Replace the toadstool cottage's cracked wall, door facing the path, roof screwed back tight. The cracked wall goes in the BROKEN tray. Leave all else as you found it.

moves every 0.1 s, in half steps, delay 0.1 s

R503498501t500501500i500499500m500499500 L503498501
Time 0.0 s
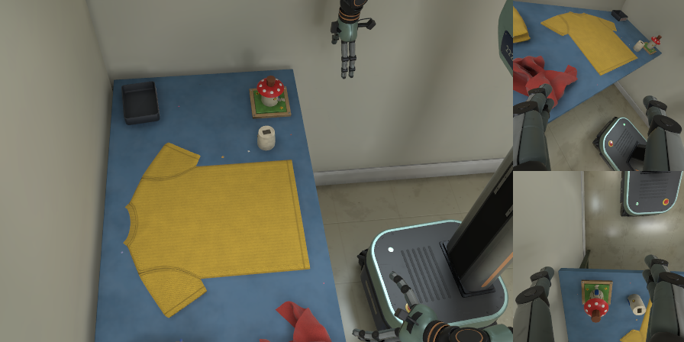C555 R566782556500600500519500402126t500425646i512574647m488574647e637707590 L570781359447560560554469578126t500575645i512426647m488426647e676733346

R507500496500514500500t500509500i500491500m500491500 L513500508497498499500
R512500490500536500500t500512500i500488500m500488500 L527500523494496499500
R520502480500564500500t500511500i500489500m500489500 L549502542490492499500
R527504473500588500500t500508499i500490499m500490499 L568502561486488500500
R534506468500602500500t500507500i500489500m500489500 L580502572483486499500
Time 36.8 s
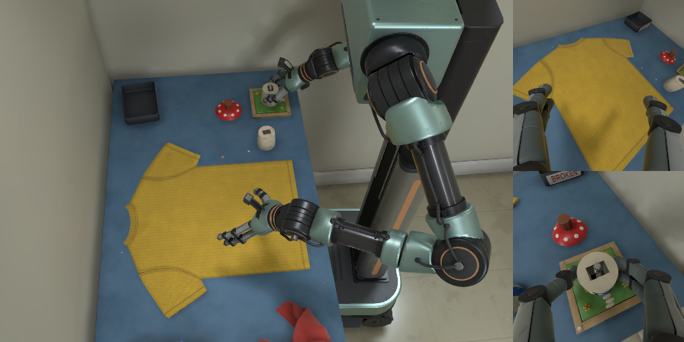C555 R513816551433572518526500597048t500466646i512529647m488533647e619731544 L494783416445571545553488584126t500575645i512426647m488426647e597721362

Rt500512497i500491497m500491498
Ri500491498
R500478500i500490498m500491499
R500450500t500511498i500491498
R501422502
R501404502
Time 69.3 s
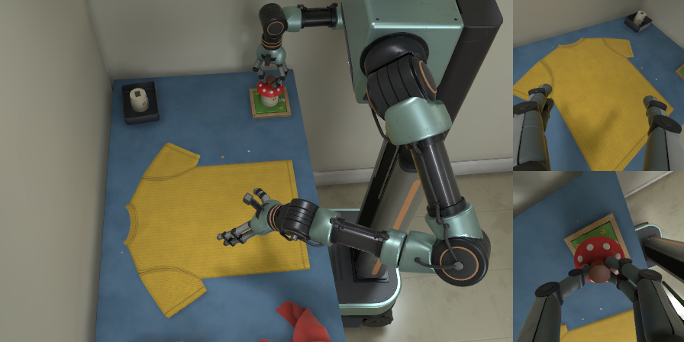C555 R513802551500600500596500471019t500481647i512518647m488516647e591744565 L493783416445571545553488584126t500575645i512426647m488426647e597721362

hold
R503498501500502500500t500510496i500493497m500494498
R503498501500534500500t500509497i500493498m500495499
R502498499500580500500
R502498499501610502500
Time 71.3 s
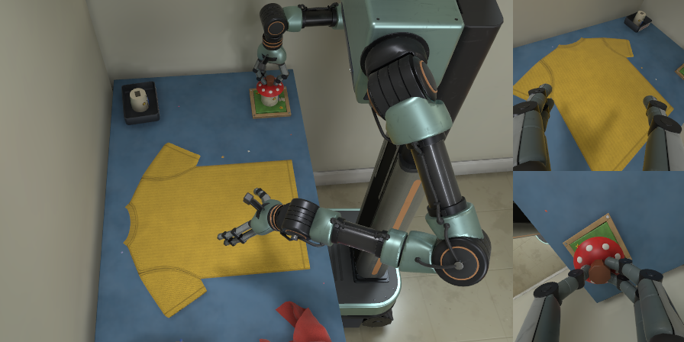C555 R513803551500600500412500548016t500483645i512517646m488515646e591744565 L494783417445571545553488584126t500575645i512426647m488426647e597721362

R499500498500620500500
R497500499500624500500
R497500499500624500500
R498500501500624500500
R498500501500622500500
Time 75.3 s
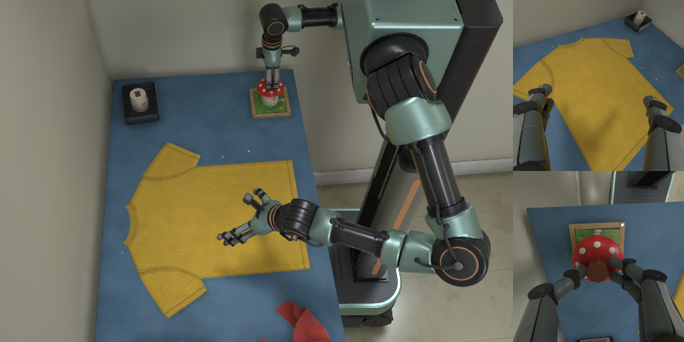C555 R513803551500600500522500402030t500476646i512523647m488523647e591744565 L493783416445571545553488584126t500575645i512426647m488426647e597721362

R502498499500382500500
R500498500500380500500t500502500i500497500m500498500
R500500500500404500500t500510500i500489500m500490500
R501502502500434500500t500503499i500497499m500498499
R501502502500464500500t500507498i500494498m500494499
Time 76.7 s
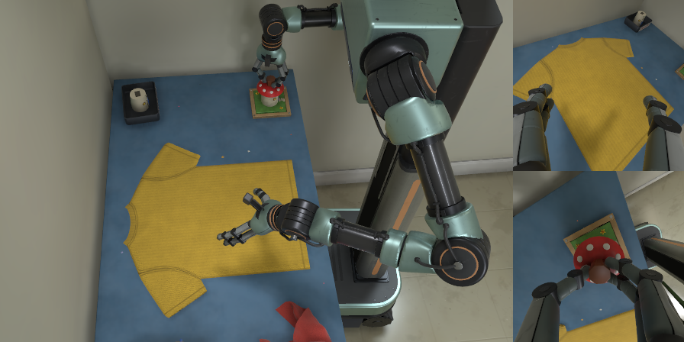C555 R513803551500600500595499470017t500482644i512517646m488515646e591744565 L493783417445571545553488584126t500575645i512426647m488426647e597721362

R500498500501548502500
R500498500501594502500
R502498499500620500500
R502498499500622500500
R500498500500622500500
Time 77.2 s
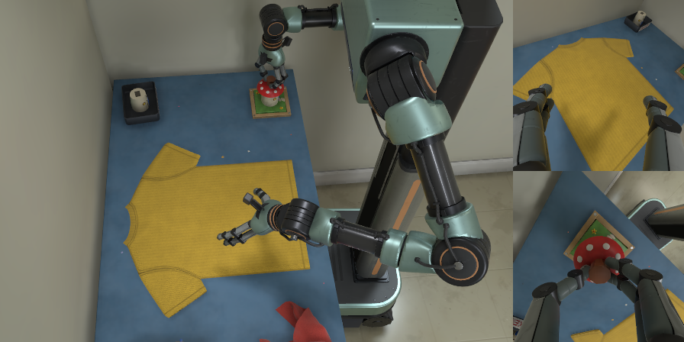C555 R513803551500600500568500426017t500482644i512517646m488515646e591744565 L494783417445571545553488584126t500575645i512426647m488426647e597721362

R500498500500624500500
R500500500500622500500
R500500500500620500500
R499500498500620500500
R499498498500624500500
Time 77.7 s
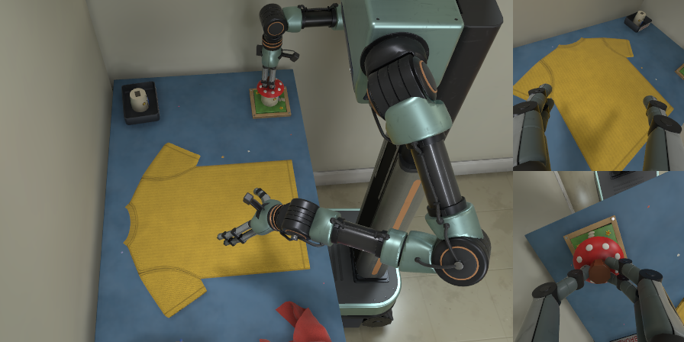C555 R513803551500600500469500405017t500482644i512517646m488515646e591744565 L494783417445571545553488584126t500575645i512426647m488426647e597721362

R499498498500624500500
R499500498500622500500
R499500498500622500500
R499500498500622500500
R499500498501620502500
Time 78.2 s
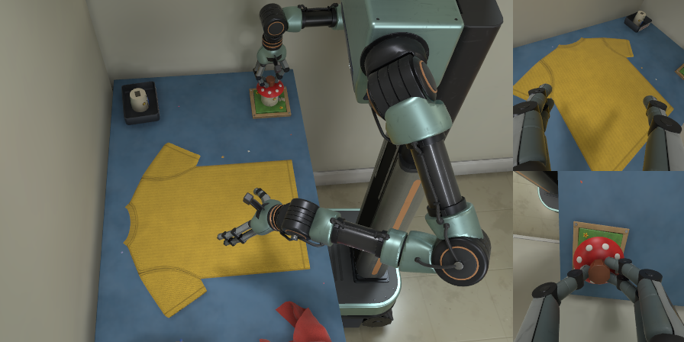C555 R513803551500600500402500482017t500482645i512517646m488515645e591744565 L494783417445571545553488584126t500575645i512426647m488426647e597721362

R499500498501620502500
R499500498500622500500i500492497m500494497
R499500498498622501500
R497500499500622500500
R499500498500624500500
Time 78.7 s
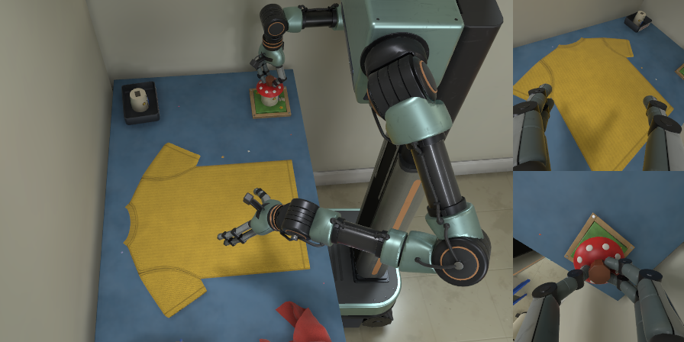C555 R513803551500600500436500577017t500482644i512517646m488515645e591744565 L494783417445571545553488584126t500575645i512426647m488426647e597721362

R499500498500624500500
R500500500500620500500
R500500500500622500500
R500498500500624500500
R500498500500620500500
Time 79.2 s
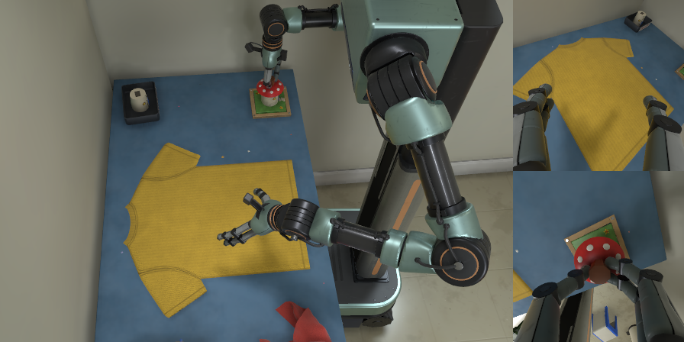C555 R513803551500600500537500593017t500483644i512517646m488515645e591744564 L494783416445571545553488584126t500575645i512426647m488426647e597721362

R500498500500616500500t500506498i500494499m500496499
R500496500500576500500t500502500i500498500m500498500
Rt500499500i500501500m500501500
Rt500498500i500502500m500502500
Rt500497499i500503499m500503499
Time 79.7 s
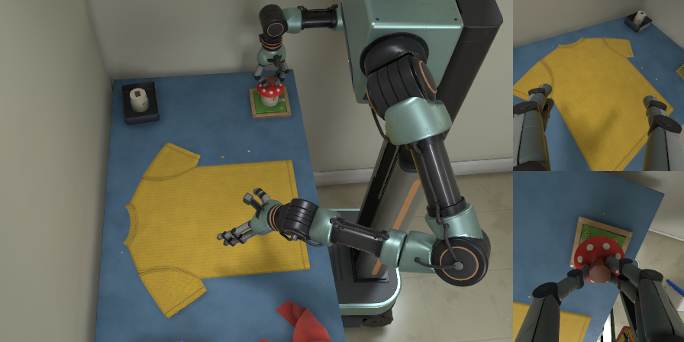C555 R513803551501600500591499542019t500482645i512519647m488516646e591745564 L493783417445571545553488584126t500575645i512426647m488426647e597721362

hold
Rt500498500
R501498502500502500500m500501500
hold
R501500502500474500500
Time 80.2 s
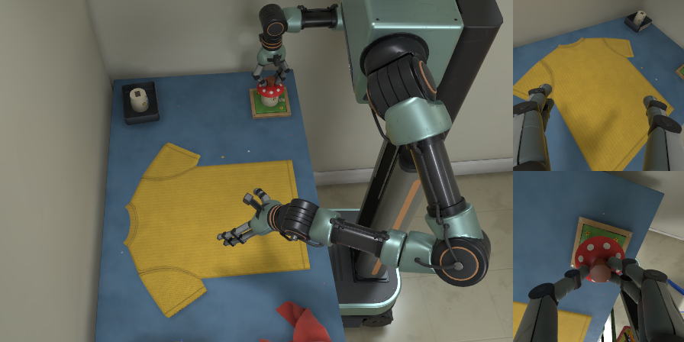C555 R513803551500600500591500541025t500478645i512521646m488520645e591744564 L493783416445571545553488584126t500575645i512426647m488426647e597721362

R500500500500428500500
R502500499500396500500
R500498500500382500500
R501498502498380501500m500499500
R501498502498378501500
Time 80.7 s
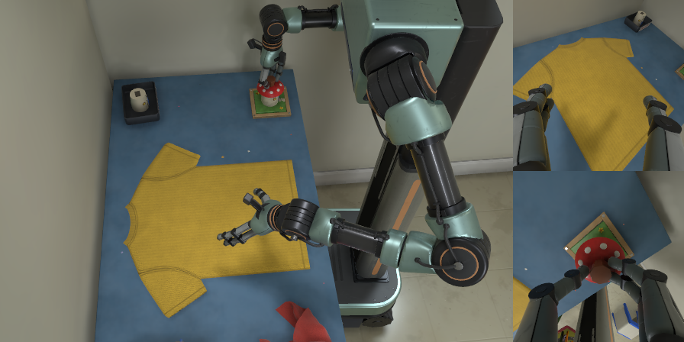C555 R513803551500600501540499591026t500478645i512521646m488520645e591745564 L494783416445571545553488584126t500575645i512426647m488426647e597721362

R501500502500380500500
R500500500500380500500
R500500500500380500500
R500498500500380500500
R502498499500380500500
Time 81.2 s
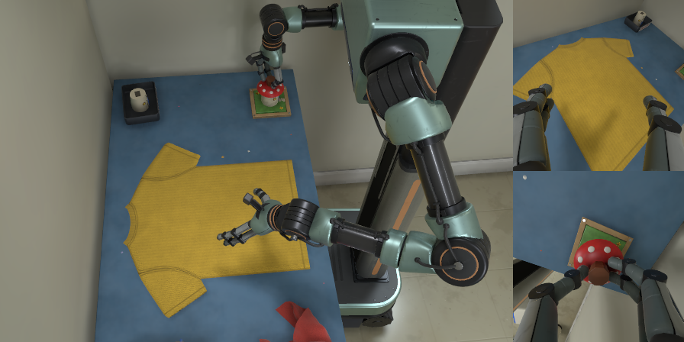C555 R513803551500600500440500580026t500478645i512521646m488520645e591744565 L493783416445571545553488584126t500575645i512426647m488426647e597721362

R501498502500380500500
R501500502500378500500
R501500502500378500500
R500500500500380500500t500502499
R500498500500380500500
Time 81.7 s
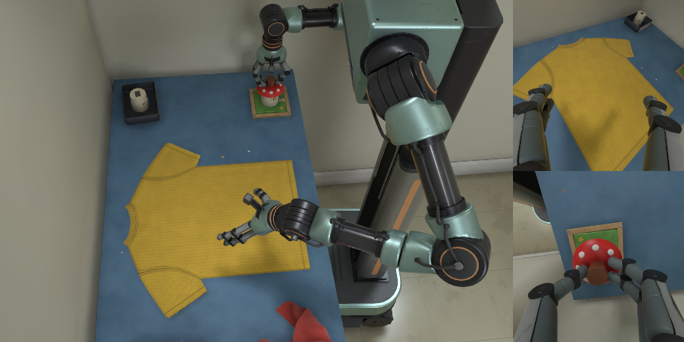C555 R513803551500600500401500487026t500477645i512521646m488519645e591744565 L494783416445571545553488584126t500575645i512426647m488426647e597721362

R500498500500380500500
R498498501500380500500
R499500503500396500500t500499501i500493501m500494501
R498500501500426500500t500498501i500490501m500492501
R500500500500460500500t500501500i500501500m500501500
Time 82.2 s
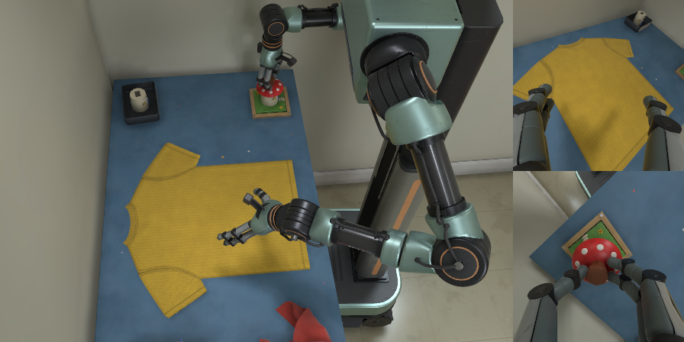C555 R513803551500600500456500410025t500476645i512519646m488517646e591744565 L494783417445571545553488584126t500575645i512426647m488426647e597721362

R502500499500482500500t500512496i500496497m500497497
Rt500524490i500490494m500490494
Rt500530485i500481491m500482491
Rt500525487
Rt500526488i500480492m500480492
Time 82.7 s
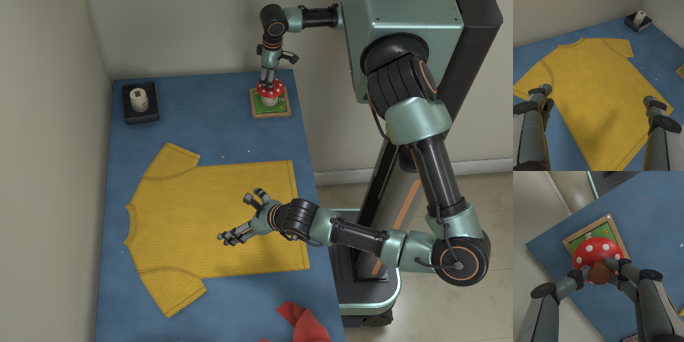C555 R513803551500600500467500405015t500483643i512515645m488514644e591744565 L494783417445571545553488584126t500575645i512426647m488426647e597721362

R500498500500524500500t500525488
R500498500500564500500
R500500500500594500500
R500500500500606500500
R500500500500606500500
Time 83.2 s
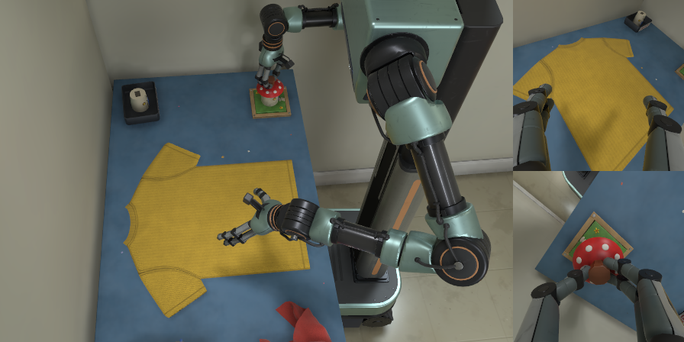C555 R513803551500600500428500431015t500483644i512515645m488514645e591744565 L494783417445571545553488584126t500575645i512426647m488426647e597721362

R499500498500606500500
R499498498499608498500
R499498498499608498500
R500500500500608500500
R502500499500610500500
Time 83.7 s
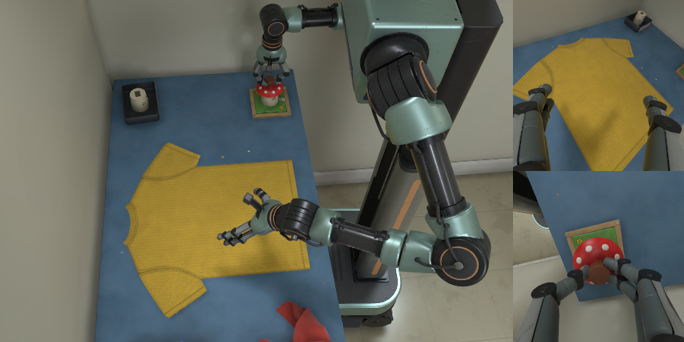C555 R513803551500600500401500516015t500483644i512515645m488514645e591744565 L494783417445571544553488584126t500575645i512426647m488426647e597721362

R502500499500610500500
R501500497499606498500
R501498497499598498500
R502498499500586500500
R502498499500572500500
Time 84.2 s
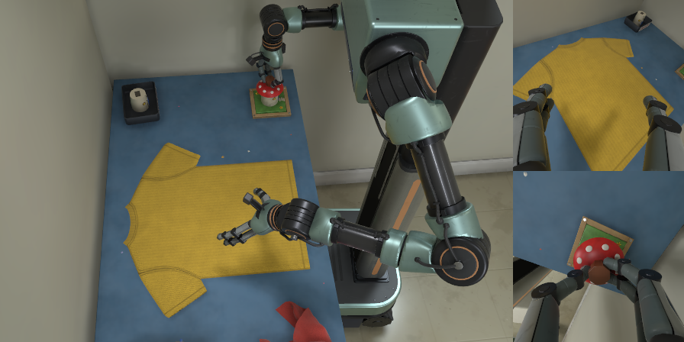C555 R513803551500600500453500588015t500483644i512515645m488514645e591744565 L493783417445571544553488584126t500575645i512426647m488426647e597721362

R502498499500562500500
R500498500500554500500
R500498500498548501500
R500498500497542499500
R502498499497536499500
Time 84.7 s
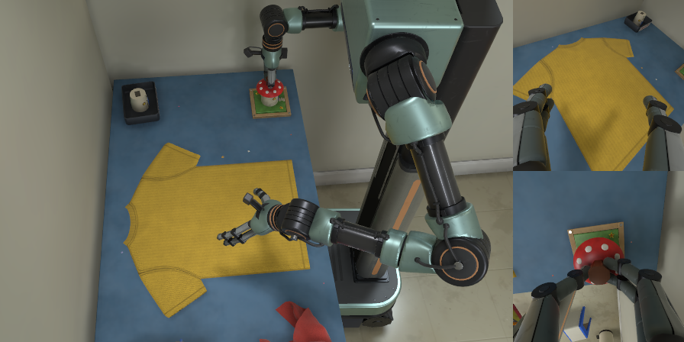C555 R513803551499600501502499600015t500483644i512515645m488514645e591744564 L493783417445571545553488584126t500575645i512426647m488426647e597721362

R499498498500526500500
hold
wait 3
Rt500513495i500490496m500489496
Rt500501500i500499500m500499500
Rt500499500i500501500m500501500
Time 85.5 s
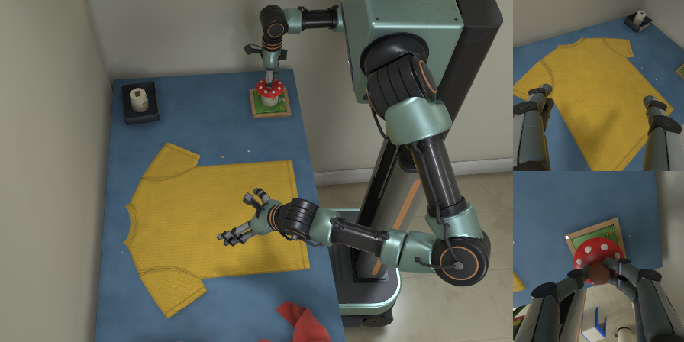C555 R513803551500600501516499599016t500482644i512515645m488515645e591745563 L494783417445571544553488584126t500575645i512426647m488426647e597721362

R502498499t500498500i500502500m500502500
Rt500497500i500503500m500503500
R500498500t500493500i500508500m500507500
Rt500493500i500510500m500509500
R501494502t500495501i500509501m500510501
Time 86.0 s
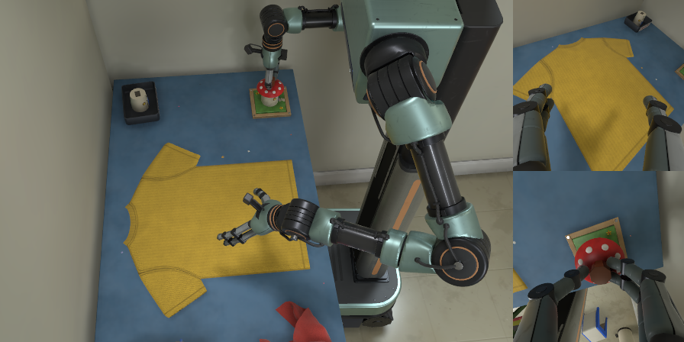C555 R513803551500600501516500599028t500476645i512521646m488521646e591744564 L493783416445571545553488584126t500575645i512426647m488426647e597721362

R501474502t500497501i500504501m500505501
R499452503501502504500t500494501i500505501m500505501
R491434504504506521500t500487500i500512500m500512500
R483428506508508538500t500484500i500515500m500515500
R478430507509510547500
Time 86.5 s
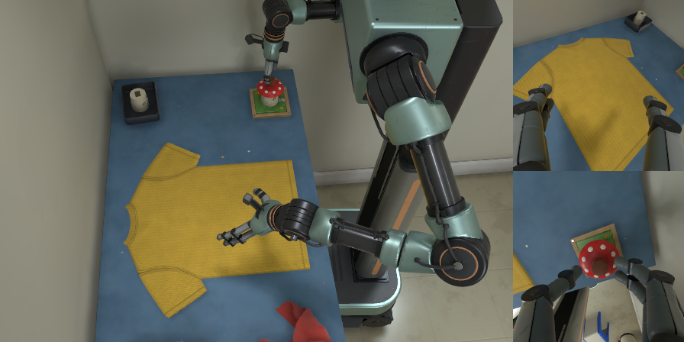C555 R511793551491600503519499598051t500465646i512533647m488534647e592742569 L493783417445571545553488584126t500575645i512426647m488426647e597721362

R478438507508510549500
R483454504506508539500
R489470502505504526500
R494486502502502513500
R497494502
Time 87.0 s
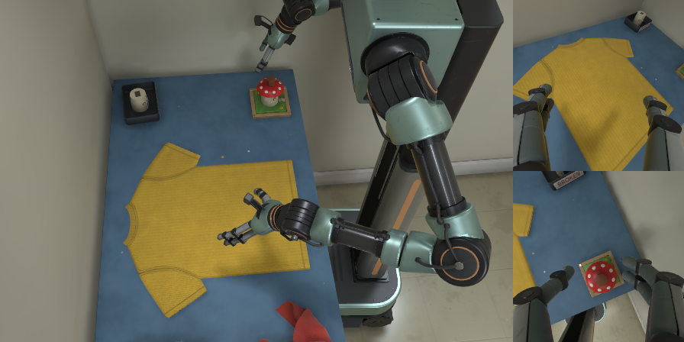C555 R506781552460591509525501597070t500456645i512542646m488543646e603733576 L494783416445571545553488584126t500575645i512426647m488426647e597721362

hold
hold
hold
R502500499
hold
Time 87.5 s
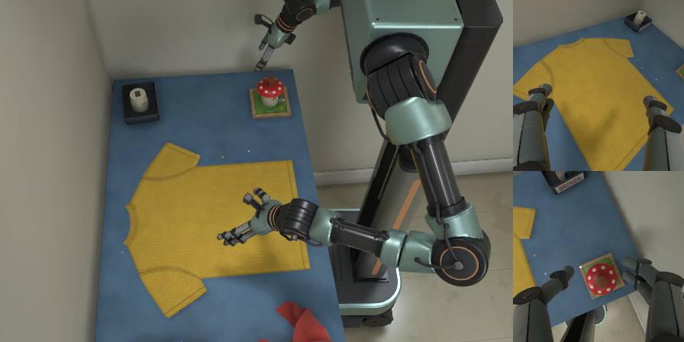C555 R506780553459591509525502597070t500456645i512542646m488543646e603731577 L494783417445571545553488584126t500575645i512426647m488426647e597721362

hold
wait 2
R499500503
R499502503
hold
hold
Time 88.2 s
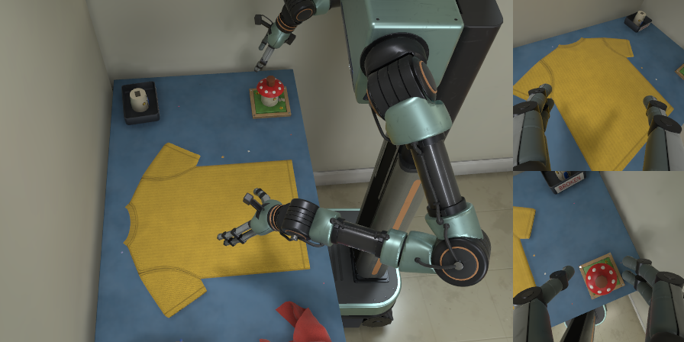C555 R506781553459591509525502597070t500456645i512542646m488543646e603731577 L494783417445571545553488584126t500575645i512426647m488426647e597721362

hold
hold
hold
hold
hold
